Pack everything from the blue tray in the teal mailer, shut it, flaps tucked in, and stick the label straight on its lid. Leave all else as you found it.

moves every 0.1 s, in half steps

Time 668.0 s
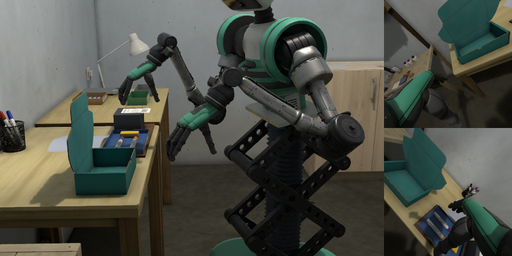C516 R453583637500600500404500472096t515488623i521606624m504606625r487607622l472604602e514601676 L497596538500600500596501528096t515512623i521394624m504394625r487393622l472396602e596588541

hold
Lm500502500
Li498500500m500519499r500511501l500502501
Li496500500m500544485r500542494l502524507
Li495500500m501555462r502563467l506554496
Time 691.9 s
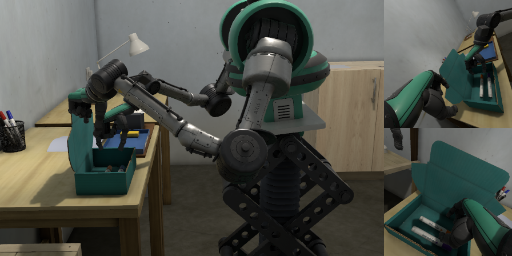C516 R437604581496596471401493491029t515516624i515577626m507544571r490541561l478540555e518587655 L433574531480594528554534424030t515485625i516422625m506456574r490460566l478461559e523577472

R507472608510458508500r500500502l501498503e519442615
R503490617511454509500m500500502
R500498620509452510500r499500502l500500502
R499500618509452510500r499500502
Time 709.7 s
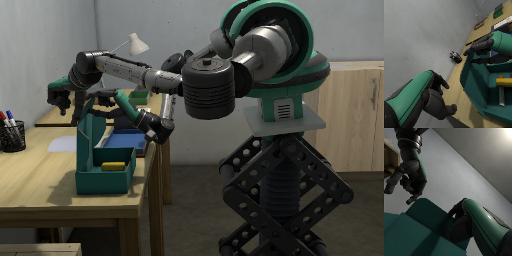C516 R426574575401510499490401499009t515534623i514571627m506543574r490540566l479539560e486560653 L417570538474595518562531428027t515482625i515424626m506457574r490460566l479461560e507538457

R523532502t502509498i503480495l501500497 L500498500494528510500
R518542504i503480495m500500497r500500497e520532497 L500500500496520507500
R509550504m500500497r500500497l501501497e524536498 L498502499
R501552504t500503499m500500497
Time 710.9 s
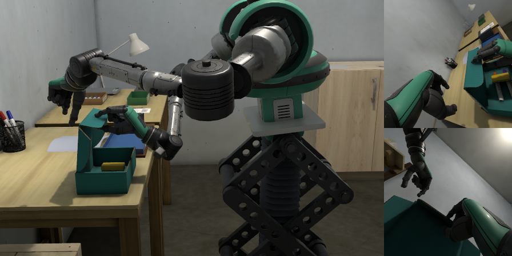C516 R431585575400509499491400499007t515533624i515566626m507543574r490541565l479539559e491568651 L417570538472594519550531419027t515482625i515424626m506457574r490460566l479461560e507539457

R500500500500500500500i500493499
Ri500491498
Ri501491498
Ri501490498
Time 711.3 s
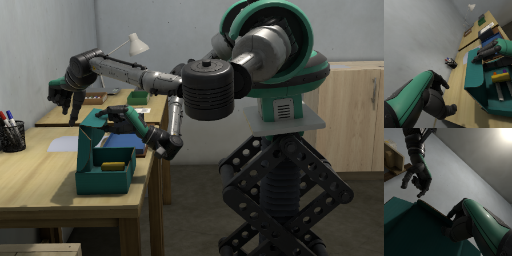C516 R432585575400509498491400499007t515532625i515565627m507544574r490540566l479539559e491568651 L417570538472594519550531419027t515482625i515424626m506457574r490460566l479461560e507539457

hold
R497500503501502496500t500498500i501492497
R504484514501502481500t500493500i501498497
R509464525501502465500t500487500i500506498
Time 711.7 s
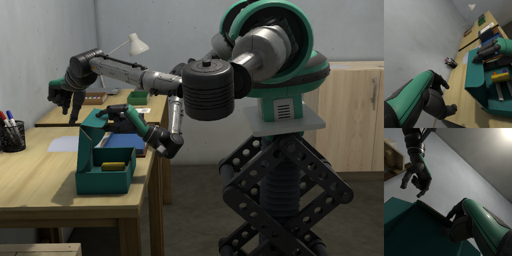C516 R432585575401510499490401499007t515531625i515563626m507544575r490540566l479539559e491567653 L417570538472594519550531419027t515482625i515424626m506457574r490460566l479461560e507539457

R514446538501502450500t500488500i500510499
R516438545503500443500i500510499e511446580
R511440555502500439500i500507500e514438581
R498448563502500439500i500503501e522434579
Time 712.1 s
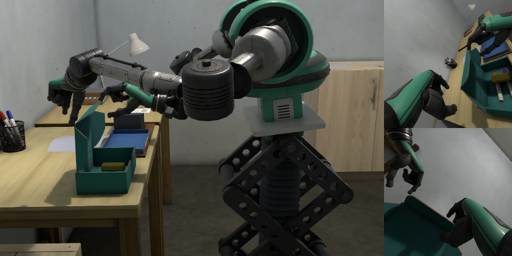C516 R435574584413549499451413499025t515519625i515574624m507544575r490540566l479539559e493557669 L417570538472594519550531419027t515482625i515424626m506457574r490460566l479461560e507539457

R490458569502498439500e529430577
R483466569505494441500e536422577
R476478565511480447500
R470484556515466455500
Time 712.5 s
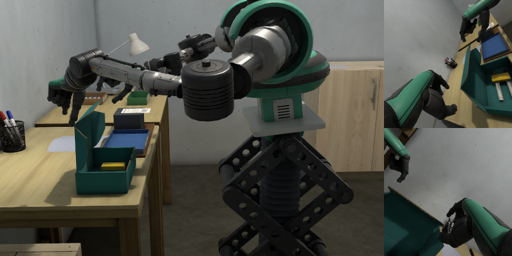C516 R433568598440580498421440492026t515518625i515575625m507544575r490540566l479539560e501542685 L417570538472594519550531419027t515482625i515424626m506457574r490460566l479461560e507539457

R465494545516454467500
R461502533514448475500
R459510526514444484500
R460512519513442488500
